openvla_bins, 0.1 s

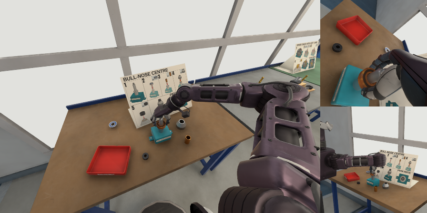R 4 85 526, 0 74 67, -100 1 -1, 40, tips 13 12 104, 20 65 105, 5 65 105, -8 34 52, -17 33 47. Base. Camera 525, 0 -74 -67

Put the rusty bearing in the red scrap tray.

129 116 117 128 128 128 80 128 128 128 128 128 128 128 128 128 128 128 127 128 128 127 128 128 128
